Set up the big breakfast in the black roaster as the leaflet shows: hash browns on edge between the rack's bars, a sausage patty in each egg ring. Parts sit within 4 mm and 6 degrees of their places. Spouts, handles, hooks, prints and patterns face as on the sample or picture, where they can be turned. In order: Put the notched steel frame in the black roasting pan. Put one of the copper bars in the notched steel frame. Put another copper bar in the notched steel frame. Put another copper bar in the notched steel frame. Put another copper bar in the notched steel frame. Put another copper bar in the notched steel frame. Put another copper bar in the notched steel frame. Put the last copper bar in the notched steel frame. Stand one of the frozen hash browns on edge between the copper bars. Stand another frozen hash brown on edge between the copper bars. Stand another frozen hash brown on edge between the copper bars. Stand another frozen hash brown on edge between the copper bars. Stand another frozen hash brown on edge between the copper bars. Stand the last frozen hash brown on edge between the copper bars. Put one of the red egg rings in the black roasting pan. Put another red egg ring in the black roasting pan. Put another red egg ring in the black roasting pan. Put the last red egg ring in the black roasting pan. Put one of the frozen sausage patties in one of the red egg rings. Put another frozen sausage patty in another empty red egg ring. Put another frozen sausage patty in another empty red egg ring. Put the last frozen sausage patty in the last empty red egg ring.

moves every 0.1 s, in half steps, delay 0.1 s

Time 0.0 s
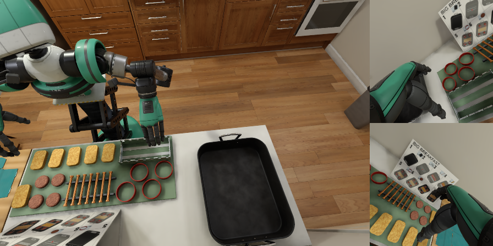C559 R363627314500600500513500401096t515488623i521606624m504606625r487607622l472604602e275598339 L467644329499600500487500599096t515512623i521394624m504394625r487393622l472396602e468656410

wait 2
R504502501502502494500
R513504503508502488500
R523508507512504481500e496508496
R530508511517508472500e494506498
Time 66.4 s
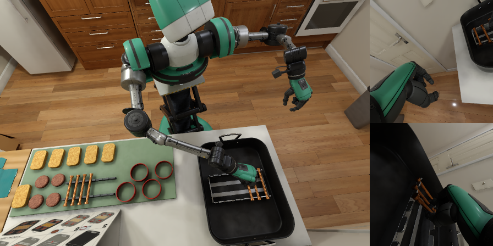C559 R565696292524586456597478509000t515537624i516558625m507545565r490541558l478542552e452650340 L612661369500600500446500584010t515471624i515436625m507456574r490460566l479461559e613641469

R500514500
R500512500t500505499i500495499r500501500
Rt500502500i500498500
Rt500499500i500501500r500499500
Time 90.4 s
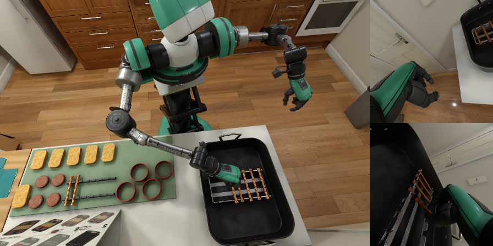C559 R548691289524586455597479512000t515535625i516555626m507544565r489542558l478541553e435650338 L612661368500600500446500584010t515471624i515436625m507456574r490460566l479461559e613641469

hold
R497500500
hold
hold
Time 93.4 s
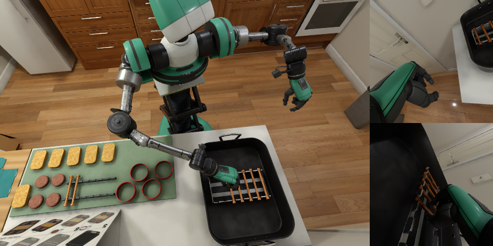C559 R547698290524586455597478510006t515532625i515562626m506544574r490540566l478539559e435653339 L612661369500600500446500584010t515471624i515436625m507456574r490460566l479461559e613641469

R496446499l501500500e494470495
R486434498
R469426499500500503500
R445428499
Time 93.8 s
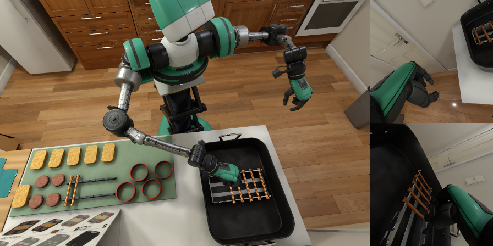C559 R545687290524586455597479510006t515532625i515562626m506544574r490540566l479539559e433648338 L612661369500600500446500584010t515471624i515436625m507456574r490460566l479461559e613641469

R421440499500500503500
R402460499499500504500
R389480498499500507500
R384498498500500508500
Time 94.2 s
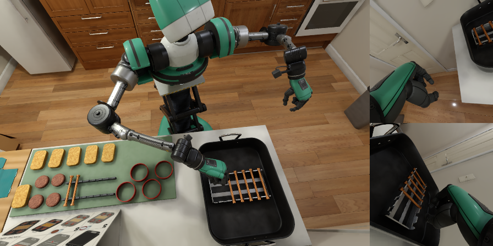C559 R529676290521586454598481510006t515532625i515562626m506544574r490540566l479539559e420643340 L612661369500600500446500584010t515471624i515436625m507456574r490460566l479461559e613641469

R381508499500500508500e413488538
R384514498500500508500
R382516497499500510500
R382518497501498511500
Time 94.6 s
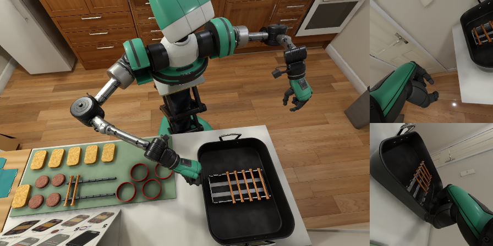C559 R505677289517587453599486510006t515532625i515562626m506544574r490540566l479539559e403642347 L612661369500600500446500584010t515471624i515436625m507456574r490460566l479461559e613641469

R382516497502498510500
R384516498500500508500
R384516498500500508500
R384516498499500510500
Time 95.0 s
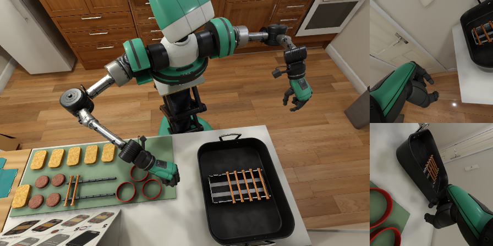C559 R481681289511587453599493510006t515532625i515562626m506544574r490540566l479539559e389641358 L612661369500600500446500584010t515471624i515436625m507456574r490460566l479461559e613641469

R384514498499500510500
R384516498500500508500
R385516497500500508500
R385516497500500508500
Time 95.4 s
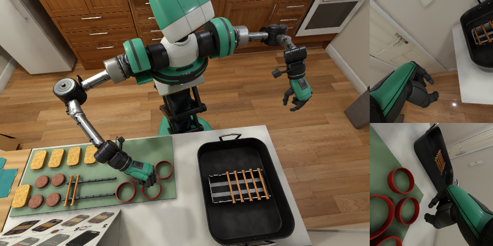C559 R458684288507588452599498511006t515532625i515562626m506544574r490540566l479539559e379639369 L612661369500600500446500584010t515471624i515436625m507456574r490460566l479461559e613641469

R385516497499500510500
R384516498499500510500
R384516498500500508500
R384516498500500508500
